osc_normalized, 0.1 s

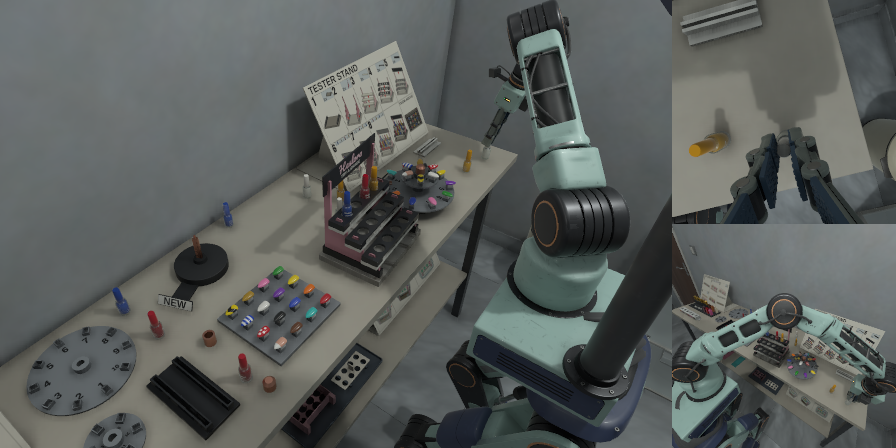R 369 -552 78, 24 0 -97, -1 -100 0, 13. Base. Camera -21 687 796, 46 -60 -65, -79 -61 0

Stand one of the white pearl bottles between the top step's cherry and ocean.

[-0.001, 0.001, 0.057, 0.000, 0.000, 0.000, 0.88, 0.000, 0.000, 0.000]
